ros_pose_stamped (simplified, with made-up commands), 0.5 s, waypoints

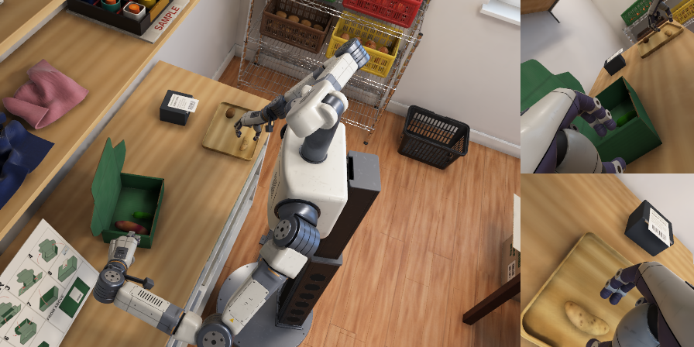R 219 -445 911, 0 0 -100, 99 -16 0, 51, tips 15 14 124, 23 80 125, 6 80 125, -10 40 66, -22 39 59. L 530 175 980, 1 -44 -90, 0 90 -44, 34, tips 15 -22 124, 23 -71 125, 6 -72 126, -10 -40 66, -21 -39 59. Base. Camera 275 860 2366, -7 -61 -79, -98 -9 15
right_pose: {position: {x: 0.2190, y: -0.4446, z: 0.9111}, orientation: {x: 0.762, y: 0.648, z: -0.001, w: 0.001}}
right_gripper: {position: 0.0512}
right_thumb: {thumb_x: 0.0148, thumb_y: 0.0136, thumb_z: 0.1242}
right_index: {index_x: 0.0235, index_y: 0.0797, index_z: 0.1253}
right_middle: {middle_x: 0.0065, middle_y: 0.0801, middle_z: 0.1254}
right_ring: {ring_x: -0.0100, ring_y: 0.0400, ring_z: 0.0660}
right_little: {little_x: -0.0215, little_y: 0.0388, little_z: 0.0592}
left_pose: {position: {x: 0.5297, y: 0.1751, z: 0.9803}, orientation: {x: -0.003, y: 0.975, z: -0.224, w: 0.003}}
left_gripper: {position: 0.0342}
left_thumb: {thumb_x: 0.0152, thumb_y: -0.0222, thumb_z: 0.1240}
left_index: {index_x: 0.0232, index_y: -0.0712, index_z: 0.1250}
left_middle: {middle_x: 0.0063, middle_y: -0.0715, middle_z: 0.1256}
left_ring: {ring_x: -0.0098, ring_y: -0.0403, ring_z: 0.0664}
left_little: {little_x: -0.0213, little_y: -0.0387, little_z: 0.0593}
base: {forward: 0.0000, left: 0.0000, turn_left: 0.000}

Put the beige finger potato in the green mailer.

right_pose: {position: {x: 0.2226, y: -0.4427, z: 0.8694}, orientation: {x: 0.763, y: 0.646, z: -0.002, w: 0.001}}
right_gripper: {position: 0.0510}
right_thumb: {thumb_x: 0.0150, thumb_y: 0.0131, thumb_z: 0.1242}
right_middle: {middle_x: 0.0065, middle_y: 0.0799, middle_z: 0.1254}
right_ring: {ring_x: -0.0100, ring_y: 0.0397, ring_z: 0.0657}
right_little: {little_x: -0.0208, little_y: 0.0389, little_z: 0.0584}
left_pose: {position: {x: 0.5300, y: 0.1747, z: 0.9802}, orientation: {x: -0.003, y: 0.975, z: -0.224, w: 0.002}}
left_gripper: {position: 0.0341}
left_thumb: {thumb_x: 0.0154, thumb_y: -0.0219, thumb_z: 0.1241}
left_index: {index_x: 0.0232, index_y: -0.0714, index_z: 0.1251}
left_middle: {middle_x: 0.0063, middle_y: -0.0710, middle_z: 0.1248}
left_ring: {ring_x: -0.0098, ring_y: -0.0404, ring_z: 0.0666}
left_little: {little_x: -0.0208, little_y: -0.0387, little_z: 0.0600}
